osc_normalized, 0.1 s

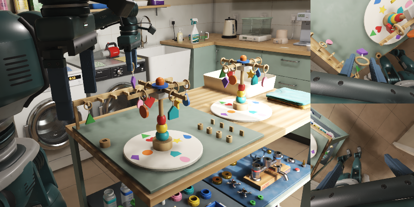R 339 -271 1237, 0 0 -100, 0 -100 0, 110. L 322 382 1139, 1 1 -100, -22 -98 -1, 37. Base. Camera 489 -680 1372, -8 94 -34, 100 6 -5

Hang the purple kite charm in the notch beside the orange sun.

[0.000, 0.000, 0.000, 0.000, 0.000, 0.000, -1.00, -0.010, -0.168, 0.033, 0.001, 0.000, 0.107, 0.43, 0.000, 0.000, 0.000]
